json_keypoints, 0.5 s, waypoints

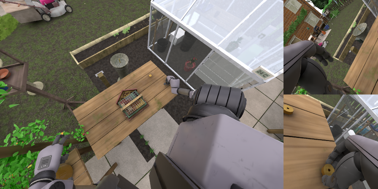R 194 -624 22, 0 0 -100, 47 -88 0, 23, tips 15 26 124, 22 64 125, 5 64 125, -11 40 62, -27 38 56. L 480 201 422, 34 -2 -94, -63 74 -24, 72, tips 15 -4 124, 24 -90 126, 5 -90 125, -11 -40 66, -27 -38 59. Base. Head -60 69. Camera 188 -48 954, 18 -31 -93, -87 -50 0
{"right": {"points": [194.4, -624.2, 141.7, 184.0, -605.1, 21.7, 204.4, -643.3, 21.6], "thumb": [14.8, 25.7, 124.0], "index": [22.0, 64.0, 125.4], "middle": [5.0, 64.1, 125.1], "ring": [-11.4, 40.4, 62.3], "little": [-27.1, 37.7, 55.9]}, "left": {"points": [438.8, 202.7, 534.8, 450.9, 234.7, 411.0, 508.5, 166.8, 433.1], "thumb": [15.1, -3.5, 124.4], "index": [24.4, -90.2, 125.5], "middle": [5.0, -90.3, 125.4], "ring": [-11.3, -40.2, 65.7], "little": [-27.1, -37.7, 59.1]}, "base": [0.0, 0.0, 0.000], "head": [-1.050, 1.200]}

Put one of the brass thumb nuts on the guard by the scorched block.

{"right": {"points": [193.6, -624.9, 228.7, 186.8, -612.5, 108.7, 200.0, -637.1, 108.7], "thumb": [16.7, 40.3, 121.0], "index": [21.0, 55.9, 123.5], "middle": [5.0, 57.6, 123.1], "ring": [-11.5, 41.6, 57.4], "little": [-27.1, 38.7, 52.8]}, "left": {"points": [438.7, 202.5, 534.8, 450.9, 234.4, 411.0, 508.4, 166.6, 433.1], "thumb": [15.0, -3.8, 124.4], "index": [24.0, -90.0, 125.5], "middle": [5.0, -90.1, 125.4], "ring": [-11.4, -40.2, 65.8], "little": [-27.4, -38.1, 59.0]}}
